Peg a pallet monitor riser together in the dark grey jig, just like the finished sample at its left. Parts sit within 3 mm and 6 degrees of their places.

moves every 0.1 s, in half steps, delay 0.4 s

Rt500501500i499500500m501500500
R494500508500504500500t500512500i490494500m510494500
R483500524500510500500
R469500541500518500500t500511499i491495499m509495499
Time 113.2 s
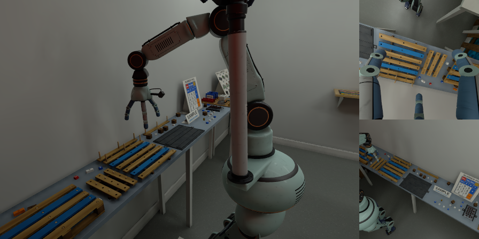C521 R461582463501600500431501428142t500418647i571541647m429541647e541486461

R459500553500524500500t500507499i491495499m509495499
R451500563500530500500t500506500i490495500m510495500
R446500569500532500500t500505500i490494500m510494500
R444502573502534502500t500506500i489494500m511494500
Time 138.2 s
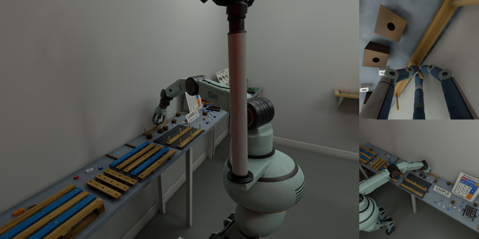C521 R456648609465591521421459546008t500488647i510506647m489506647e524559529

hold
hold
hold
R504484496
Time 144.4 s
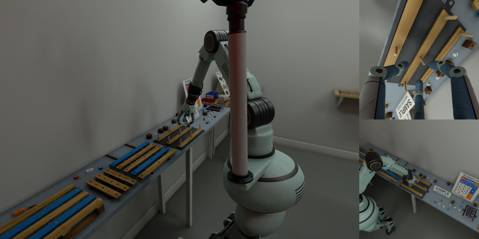C521 R507631568474596514419471550050t500467646i528517647m472517647e546504508

R524502487
R510502494
hold
hold
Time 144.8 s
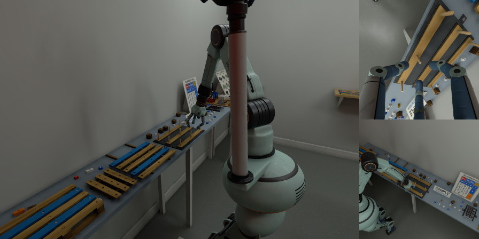C521 R523631558474596514419471550050t500467646i528517647m472517647e552498504

hold
B505504503
B514510509
R494500502500500498500 B524517516
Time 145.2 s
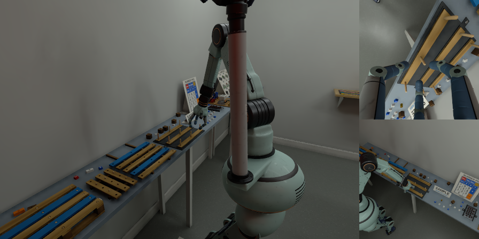C521 R525631557475596514419471551050t500467646i528517647m472517647e554497504

R492502502 B533523521
B541528526
B545532529
R500500500 B548535531
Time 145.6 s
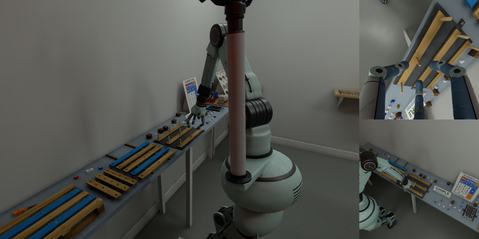C521 R519631557474596513418471549050t500467646i528517647m472517647e550497504

B548534531
B547534531
B543531529
B538527525
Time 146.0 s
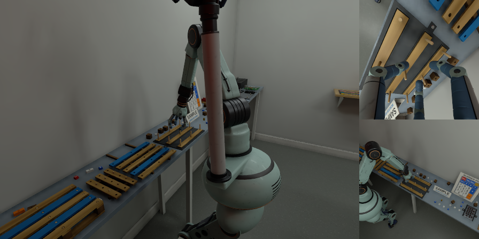C521 R488631555474596511414472542050t500467646i528517647m472517647e526497505

B531522520
B522516514
B513509509
hold
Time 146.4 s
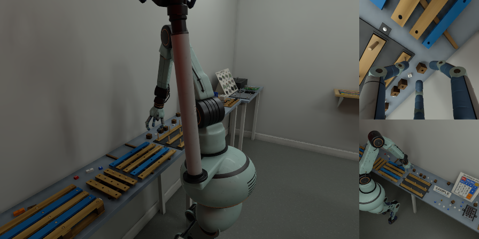C521 R454631550473596509410472534050t500467646i528517647m472517647e496497503

hold
R510498518498500496500 B500500500
R513500536496502488500
R517508554494504482500
